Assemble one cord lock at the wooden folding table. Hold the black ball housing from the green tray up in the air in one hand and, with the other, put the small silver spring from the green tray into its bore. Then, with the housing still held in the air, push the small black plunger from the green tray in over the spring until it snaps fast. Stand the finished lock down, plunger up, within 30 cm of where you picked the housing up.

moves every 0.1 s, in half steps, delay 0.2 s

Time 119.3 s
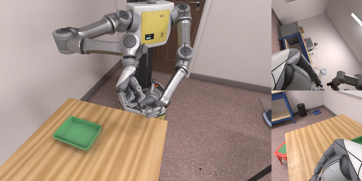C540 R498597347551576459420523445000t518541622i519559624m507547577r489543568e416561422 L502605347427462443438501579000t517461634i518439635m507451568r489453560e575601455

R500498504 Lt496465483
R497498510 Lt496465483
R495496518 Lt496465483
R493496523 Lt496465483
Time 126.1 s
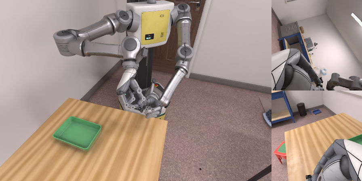C540 R499600347551576459420524445000t518543622i519558623m507547576r489543568e416564422 L502605347427462443438501579000t517461634i518439635m507451568r489453560e575601455

R497480501504496505500t500499500i500501500m500500501 Lt495465483
R498480499511492513500t500498500i500503500m500500502r500500501 Lt495465483
R502480496519488521500t499496501i499505501r500500503 Lt495465483
R505482494526484527500t499496501m500500502 Lt495465483
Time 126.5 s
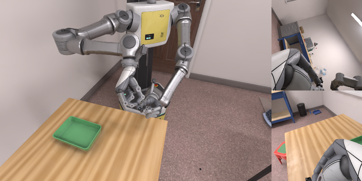C540 R498597347550577461420523444000t518543622i519558623m507547577r489543568e415562422 L502605348427462443438501579000t517461634i518439635m507451568r489453560e575601455

R507480490529482531500i499503500m500500502 Lt495465483
R507480490531480532500 Lt495465483
R507484490533480533500t500499500 Lt495465483
R509488491532480534500 Lt495465483
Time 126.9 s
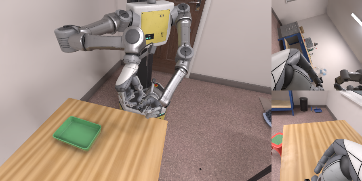C540 R498594346538590480423519439000t518539623i519563624m507547579r489543571e423557416 L502605347427462443438501579000t517461634i518439635m507451568r489453560e575601455

R509492491532480534500e573468463 Lt495465483
R510494489530480533500e569452470 Lt495465483
R511496488530480533500e577448472 Lt495465483
R513498489531480532500e583452475 Lt495465483
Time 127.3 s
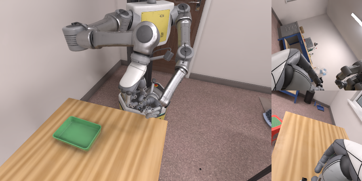C540 R498593344515599508429516432001t518538623i519563623m507547580r489543571e436552409 L502605347427462443438501579000t517461634i518439635m507451568r489453560e575601455

R512498490531480532500e588456478 Lt495465483
R510498489530480533500e592462482 Lt495465483
R510500489530480533500e600468484 Lt495465483
R512500490528480533500e604478486 Lt495465483
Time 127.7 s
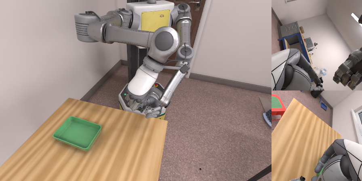C540 R500592342489594531435517426001t518538623i519563623m507547580r489543571e453540404 L502605347427462443438501579000t517461634i518439635m507451568r489453560e575601455

R511502492528480533500e606488491 Lt495465483
R510506494530480533500e607500497 Lt495465483
R510508498530478533500e606508499 Lt495465483
R511508501530478533500e602520503 Lt495465483
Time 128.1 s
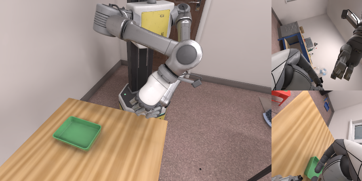C540 R500593340461579548442520421001t518538623i519563623m507547580r489543571e473534402 L502605347427462443438501579000t517461634i518439635m507451568r489453560e575601455

R510510503530480533500e597540505 Lt495465483
R509512505531480532500 Lt495465483
R508514506531480532500 Lt495465483
R506512505529480531500 Lt495465483
